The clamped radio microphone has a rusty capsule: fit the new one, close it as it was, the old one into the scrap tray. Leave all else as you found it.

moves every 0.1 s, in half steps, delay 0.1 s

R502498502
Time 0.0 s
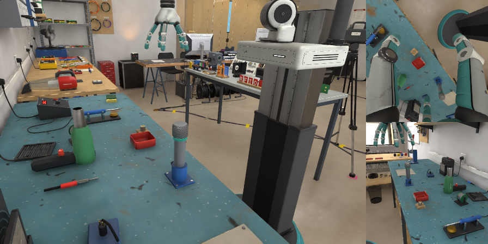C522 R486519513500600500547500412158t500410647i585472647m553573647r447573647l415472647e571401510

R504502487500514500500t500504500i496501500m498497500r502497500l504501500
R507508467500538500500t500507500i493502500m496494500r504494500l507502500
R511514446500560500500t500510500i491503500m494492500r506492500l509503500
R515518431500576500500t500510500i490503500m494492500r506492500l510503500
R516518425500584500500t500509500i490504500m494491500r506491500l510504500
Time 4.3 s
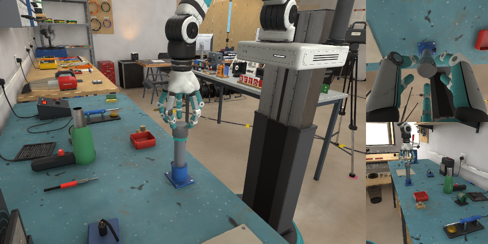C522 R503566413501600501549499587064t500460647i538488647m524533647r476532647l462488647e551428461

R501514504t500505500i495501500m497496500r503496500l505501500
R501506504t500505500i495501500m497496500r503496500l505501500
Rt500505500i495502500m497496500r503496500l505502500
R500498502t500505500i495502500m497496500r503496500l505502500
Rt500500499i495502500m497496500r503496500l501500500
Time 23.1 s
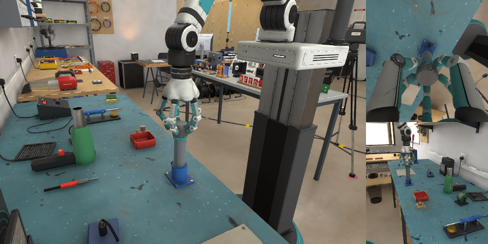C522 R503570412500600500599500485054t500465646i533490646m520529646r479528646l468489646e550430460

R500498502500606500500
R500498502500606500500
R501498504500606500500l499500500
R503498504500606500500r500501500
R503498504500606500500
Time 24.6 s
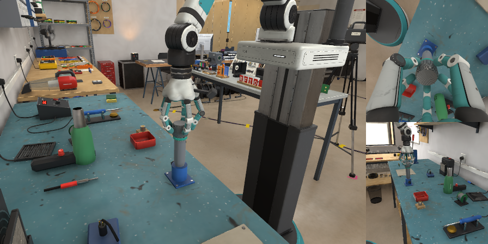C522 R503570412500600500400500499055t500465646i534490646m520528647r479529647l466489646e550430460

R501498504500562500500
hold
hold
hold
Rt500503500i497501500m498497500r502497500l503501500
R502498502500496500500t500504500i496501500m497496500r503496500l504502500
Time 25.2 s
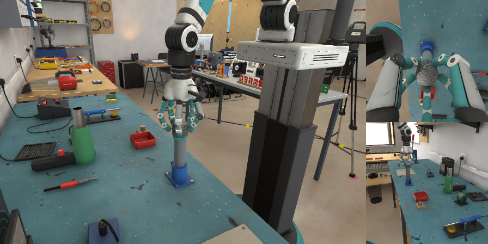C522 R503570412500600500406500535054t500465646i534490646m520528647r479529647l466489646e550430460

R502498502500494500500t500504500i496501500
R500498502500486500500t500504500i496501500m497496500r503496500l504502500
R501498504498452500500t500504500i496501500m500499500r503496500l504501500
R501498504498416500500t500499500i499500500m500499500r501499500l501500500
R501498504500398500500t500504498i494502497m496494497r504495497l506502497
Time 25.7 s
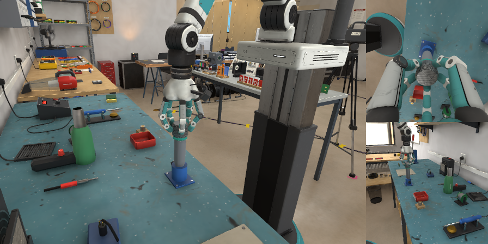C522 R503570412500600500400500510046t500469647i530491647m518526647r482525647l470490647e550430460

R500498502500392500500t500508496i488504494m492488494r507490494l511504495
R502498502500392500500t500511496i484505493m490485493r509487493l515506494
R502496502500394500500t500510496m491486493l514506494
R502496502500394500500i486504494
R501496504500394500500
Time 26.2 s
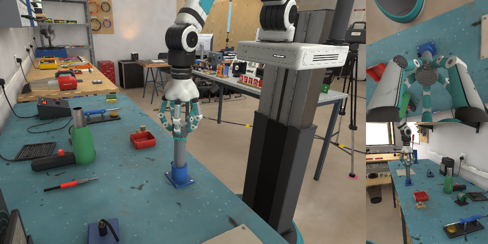C522 R503570412500600500437500422044t500470646i528491646m517525646r482524646l471490646e550430460

R501496504500392500500
R500496502500392500500
R500496502500394500500
R501496504500394500500
R501496504500394500500
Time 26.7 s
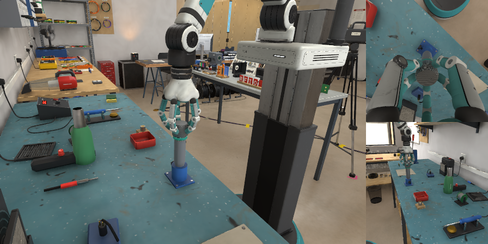C522 R503570412500600500532500405043t500470646i528491646m517524646r482524646l471490646e550430460

R500496502500394500500
R500494502500392500500
R500494502500392500500
R500492502500394500500
R501492504500394500500
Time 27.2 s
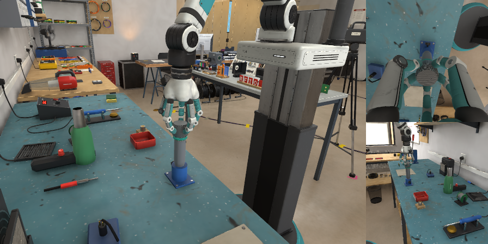C522 R503570412500600500597500476044t500470646i529491646m517524646r483524646l471490646e550430460

R501490504500394500500
R500490502500400500500
R500490502500436500500
hold
hold
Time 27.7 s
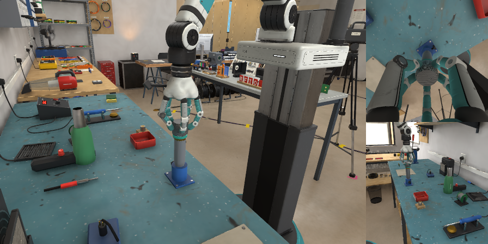C522 R503569412499600500586500551043t500470646i529491646m517524646r483524646l471490646e550429460

hold
hold
R503476504
R501454504
R496450503i486505494m493486494r509489494
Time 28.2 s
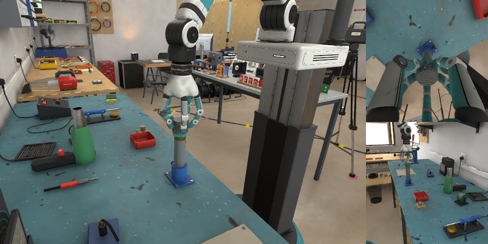C522 R503566412500600500586500550043t500470646i528490646m517524646r483524646l471491646e551428461

R488460500
R462472491500502498500i487507494l515500494
R435486483500504498500
R420518477500504500500
R422546477500504500500t500511496i487507494m493487494r506489495l515499494
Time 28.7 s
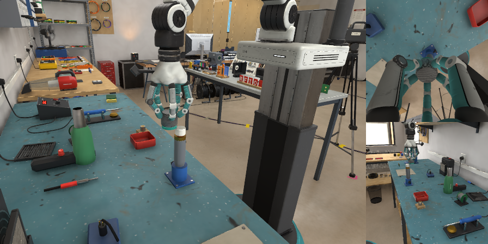C522 R492559409500600500587500549043t500470646i528490646m517524646r484524646l471493646e549428462

R435572481498504500500
R448590487498506502500
R463602493498506502500
R475606495498506502500
R485608496t500511495i487508494l515499494
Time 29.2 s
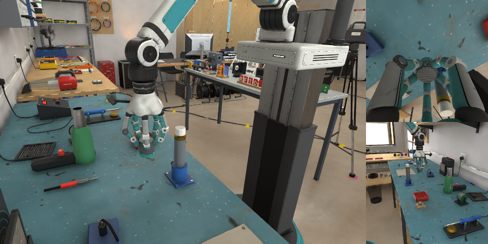C522 R477582404501600500589499545043t500469646i528490646m517524646r483523646l471492646e537450456

R492606499498504502500
R496592501500504502500
R498572502500504502500m494487494l516498494
R500548502
R502528502
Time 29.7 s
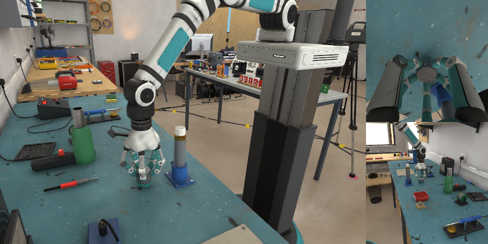C522 R475606404500600501591499541043t500469646i528491646m516524646r483523646l471491646e532472452

R503514504498500500500
hold
Rt500510496i486504494m492487494r509489494l514504494
hold
Rt500508498i489503496m494490496r506491496l511503496
R505506503t500502499i497501499m498496499r502497499l504500499
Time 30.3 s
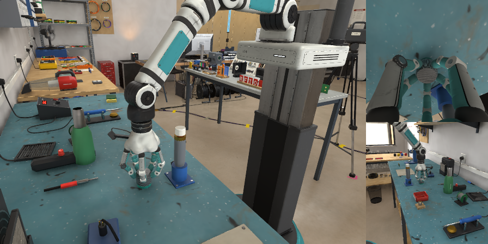C522 R475607403500600500591500541043t500470646i528491646m516525646r483524646l471493646e531474452

R505498503t500499500i501500500m501500500r500499500l500499500
Rr499500500l500499500
Rt500499500i501500500m501500500r500501500l500499500
R503498504m500501500r499501500l499499500
Rt500498500i502500500m501502500r499502500l498499500
Rt500498500i502500500m502502500l498499500
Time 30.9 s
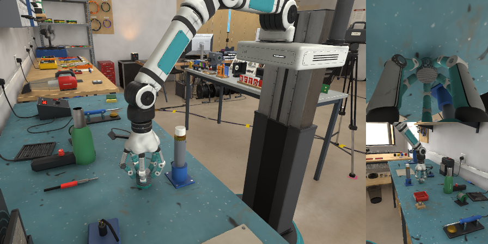C522 R475607403500600500591500541047t500467646i531490646m517526646r482525646l469491646e531474452

Rm501501500
Ri502499500m502502500r498502500l498499500
R500486502t500499500r498502500
R500466502m502501500l499499500
R502442502r499502500l499499500
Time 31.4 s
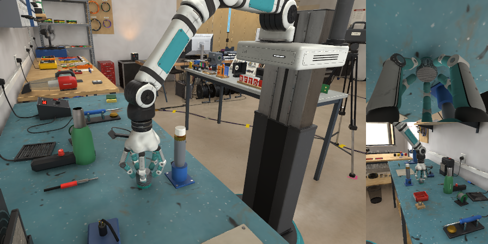C522 R475605403500600500591500541053t500465646i533489646m520529646r480528646l467490646e531473452

R505424503t500499500
R505410503
R507402505i501500500
R513400506
R521400509
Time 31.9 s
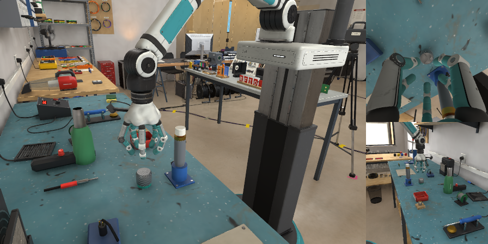C522 R476583404499600500591501541056t500464646i534489646m521529646r479529646l466489646e535456454

R530406512
R540412515
R553430519
R564452523
R570480526
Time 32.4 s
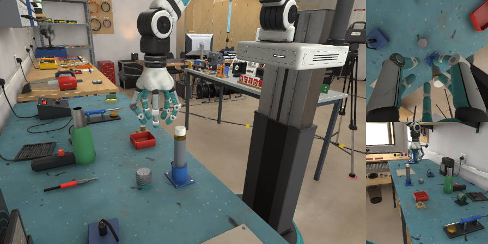C522 R487561407499600500591501541056t500464646i534489646m521529646r479529646l466489646e544435460

R572506526
R562522522
R544526514
R523520509
R509508507
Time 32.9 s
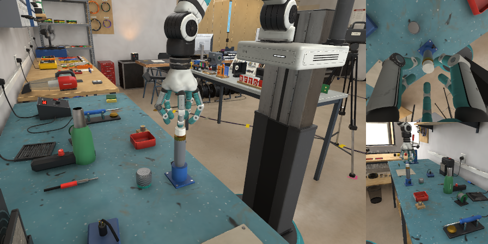C522 R502564412500600500591500541056t500464646i534489646m521529646r479529646l466489646e551427462

hold
R501498504
hold
R501506504t500503500i497501500m498497500r501498500l503501500
R501518504t500504500i496501500m498496500r502497500l504501500
R500526502m498496500
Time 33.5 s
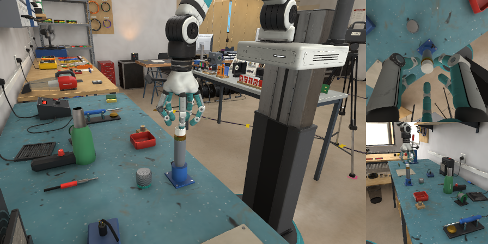C522 R503565412500600500591500541055t500464646i534489646m520528646r479529646l466489646e551427461

R500526502t500504500i496501500m497496500r502497500l504501500
R501520504t500504500i496501500m497496500r502497500l504501500
R501512504t500504500i496501500l504501500
R500504502t500504500i496501500m497496500r502497500l504501500
Rt500504500i496501500m497496500r502497500l504501500
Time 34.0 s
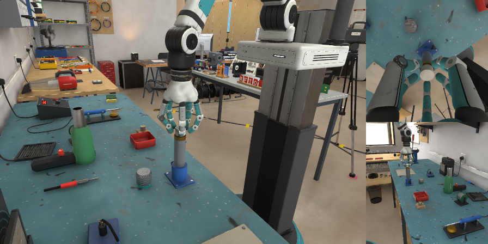C522 R503572412500600500591500541042t500471646i528491646m517522646r482525646l472491646e549431459

Rt500504500i496501500m497496500r502497500l504501500
Rt500504500i496501500m497496500r502497500l504501500
Rt500504500i496502500m497496500r502497500l504501500
Rt500504500i496502500m497496500r502497500l504502500
Rt500499500i496502500m500500499r502497500l502501500
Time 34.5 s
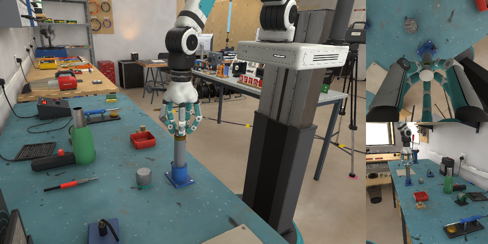C522 R503572412500600500591500541032t500477646i523492646m513518647r485521646l477492647e549431459

Ri496501500m500500499r502497500l499500500
R503488504i500499500r503497500
R503470504i499500499r500501500l502500499
R499458496t500504499i495502498m496495498r503497498l507502498
R496458482t500507497i490504495m493491495r505493495l511504495
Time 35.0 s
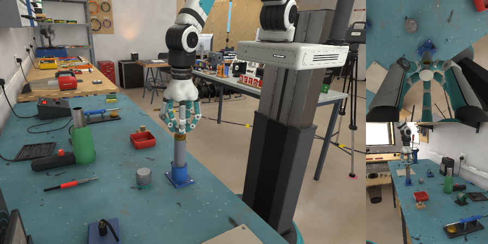C522 R503569412500600500591500541030t500476646i521493647m513518647r487518647l477493647e550429460

R490470461t500509496i487505493m492489493r507490494l513504493
R485488437t500506497i489504495m494491495r506492496l511503495
R481516426t500504498i492503496m495493496r504495497l509502496
R481546426
R485570435t500505498i491503496r505494497l510503496
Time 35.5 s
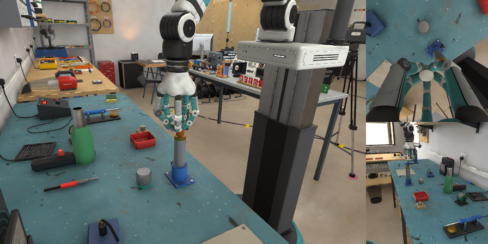C522 R500565399500600500591500541027t500478646i519494646m512516646r487517646l479493646e550434456

R487586451i490503495m494492495r506493496l511504495
R491596465t500507497i489504494m493491494l512504494
R495602477i488504494r507492495l513504493
R496604484
R499604492
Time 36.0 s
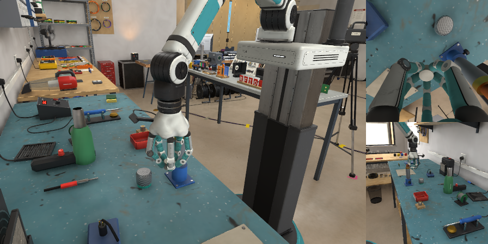C522 R496588386500600501591499541027t500478646i519493646m512516646r487517646l479493646e545457444

R499594496l512504494
R500576500
R500554502
R501534504t500506498i490503495m494492496r505494496l511503495
R501516504t500504498i492503496m495494497r504495497l509502496
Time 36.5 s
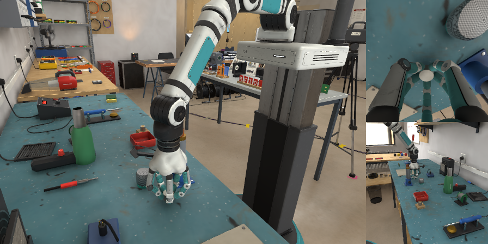C522 R496612384500600501591499541027t500478646i519493646m512516646r487517646l479494646e542477440

hold
Ri491503496m494493496l510502496
Rt500506498i490503495m493492495r505493496l511502495
Rt500506497i489504494m492491494r506492495l512503494
Rt500503499i494502498m496495498r503496498l506502498
Rt500499500i500500501m501500500r500500501l500500501
R500498502i501500500r500501500l499500500
Rt500499500m501501500r500501500
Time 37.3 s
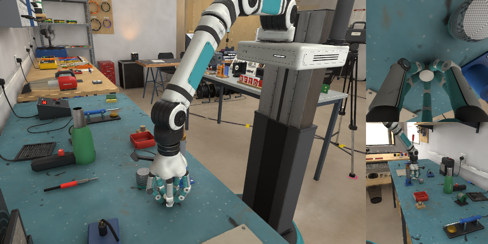C522 R496613384500600500591500541029t500477646i520493647m513517647r487518646l478493647e542479440

Rt500499500i501500499r499501499l499500499
Rt500498500m500501500l499499500
Rt500495500i505498500m503505500r497504500l495498500
Rt500495500i507498500r497504501l495498500
R503486504m503505500
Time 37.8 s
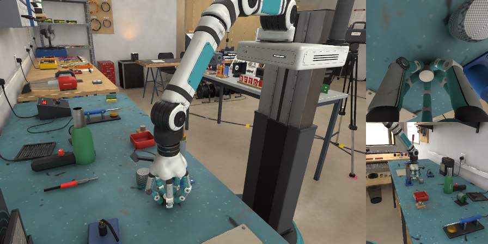C522 R496614384500600500591500541035t500474646i523493646m515520647r485521646l475492647e542479440

R503466504
R501438504r499501500
R501414504
R501400506
R503394510
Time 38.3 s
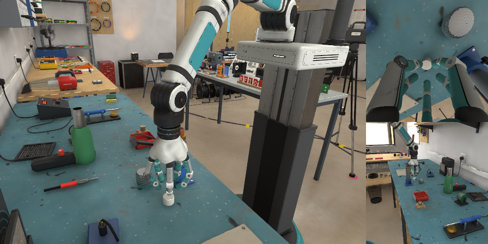C522 R496599384500600500591501541042t500471646i528491646m517524647r483523646l472491647e543468442

R504392516
R505390520
R506394527
R510398539
R513414551
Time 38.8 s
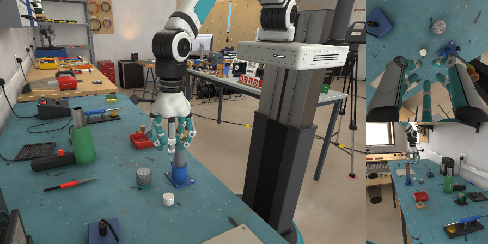C522 R497571389499600500591501541042t500471646i528491646m517524647r483523646l472491647e547445449

R517436562
R519468574
R519500580
R518522570
R513530551
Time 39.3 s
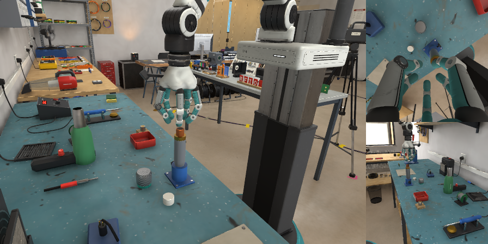C522 R502561407500600500591500541042t500471646i528491646m517524647r483523646l472491647e552428460

R508524531
R504512514
hold
hold
hold
R501510504t500502500i497501500m498497500r502498500l503501500
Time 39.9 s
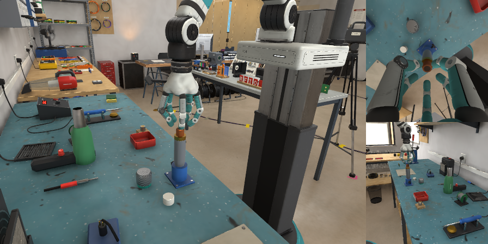C522 R503566412500600500591500541042t500471646i528491646m517524647r483523646l472491647e551428461

R501520504t500504500i496501500m497496500r503497500l505501500
R501524504i496501500m497496500
R501522504t500504501i496501500m497495500r502496500l505501500
R501518504t500504501i496501500m497495500r502496500l505501500
R500508502t500504500i496501500m497495500r502496500l505502500
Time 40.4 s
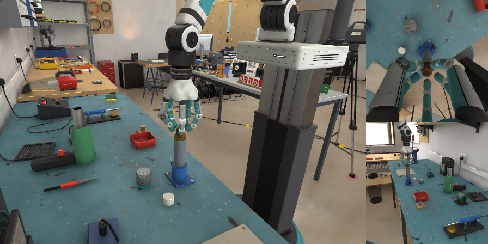C522 R503571412500600500591500541034t500475646i524492646m514520647r485521646l476492647e549430459

R500502502t500505500i496501500m497495500r503496500l505502500
Rt500505500i496501500m497495500r503496500l505502500
Rt500505500i496502500m496495500r503496500l505502500
Rt500501500i495502500m499499499r503496500l501500500
Rt500500499i495502500r500500499l500500499
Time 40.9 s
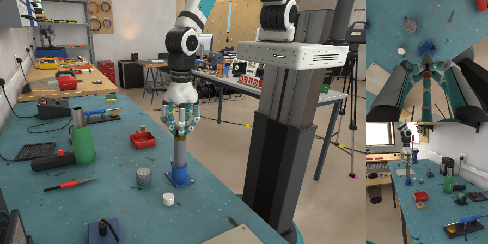C522 R503572412500600500591500541022t500481647i519494647m511515648r488516647l482494648e549431459

Rt500505498i496501498m495494496r503496497l506502497
R501496504t500509496i492503495m491489494r506492495l513504494
R501482504t500513494i487504491m489484491r510487492l518506491
R499466506i486504491m489484490r510486491l518506490
R489468520500504500500
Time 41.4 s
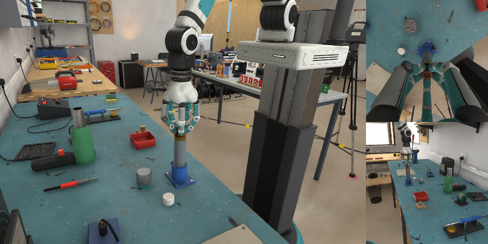C522 R503571412500600500591500541020t500482647i517495646m511514648r489515647l483495647e549431460

R477482540500508500500m488485490
R461498564500512500500r509487492
R447510584500516500500
R442520593500518500500
R442526593500518500500
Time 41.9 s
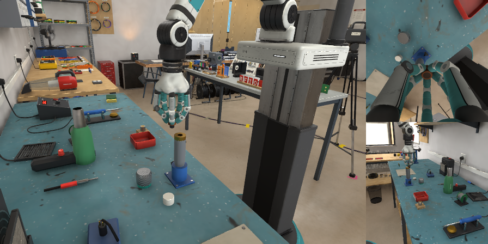C522 R494568425500600500594500533019t500482647i517494646m511514648r490514646l483495647e546428467

R442528591500518500500
R444532591500518500500
R444534589500518502500
R444538589500518502500
R444542589502518502500
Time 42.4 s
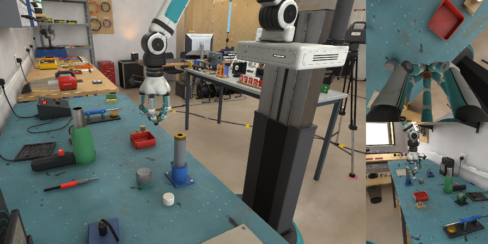C522 R478577449500600500599500516019t500482647i517494646m511514648r490514647l483495647e534433477

R448548586502518502500
R451554580500518500500
R455558571500516500500
R470554549500514502500
R486542526500510502500
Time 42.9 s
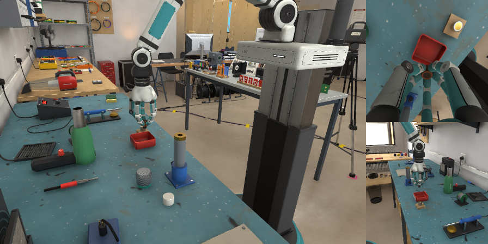C522 R464591471501600500600499500019t500482647i517494646m511514648r490514647l483495647e522446487

R495522511
R501506504
R502498500500500502500
hold
R500500502
